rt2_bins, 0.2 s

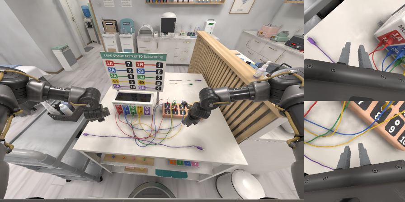R 519 -230 102, 31 6 -95, 68 -71 17, 21. L 547 338 128, 48 26 -84, 49 -87 1, 21. Base. Head 0 45. Camera 131 0 692, 71 0 -71, 0 -100 0

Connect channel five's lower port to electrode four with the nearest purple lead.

0 112 125 128 107 147 138 206 118 140 125 129 129 153 206 128 128 128 128 128
